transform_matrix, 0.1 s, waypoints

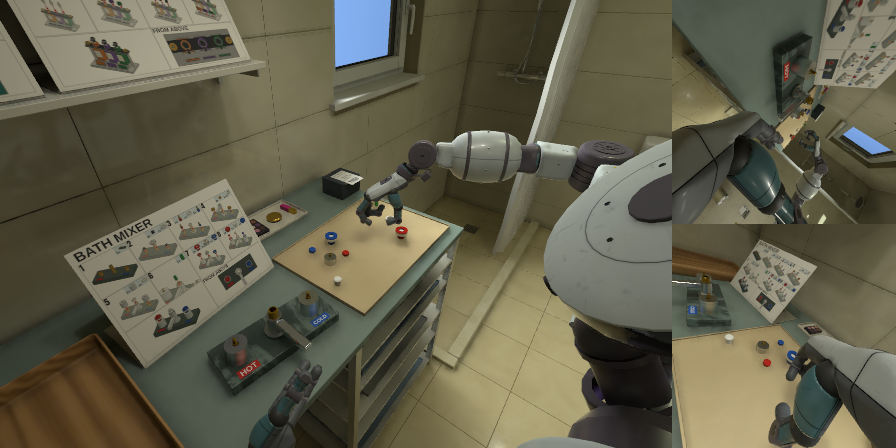R 740 -369 891, -10 14 -98, 80 60 0, 25, tips 24 27 133, 24 91 137, 8 54 91. L 503 179 972, 7 -85 52, -45 44 78, 119, tips 21 14 152, 30 -130 154, 6 -130 154. Base. Camera 236 388 1504, 56 -61 -56, -75 -67 -1
right matrix: -0.593 0.798 -0.103 0.740 0.786 0.602 0.139 -0.369 0.173 0.002 -0.985 0.891; gripper: 0.025; thumb: 0.024 0.027 0.133; index: 0.024 0.091 0.137; middle: 0.008 0.054 0.091
left matrix: 0.893 -0.445 0.072 0.503 0.289 0.442 -0.849 0.179 0.346 0.779 0.523 0.972; gripper: 0.119; thumb: 0.021 0.014 0.152; index: 0.030 -0.130 0.154; middle: 0.006 -0.130 0.154
base: 0.000 0.000 0.000

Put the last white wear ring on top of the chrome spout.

right matrix: -0.591 0.801 -0.099 0.746 0.790 0.599 0.128 -0.403 0.162 -0.002 -0.987 0.886; gripper: 0.028; thumb: 0.024 0.024 0.134; index: 0.025 0.091 0.136; middle: 0.009 0.054 0.091
left matrix: 0.886 -0.457 0.077 0.503 0.301 0.444 -0.844 0.179 0.351 0.771 0.531 0.972
base: 0.000 0.000 -0.001
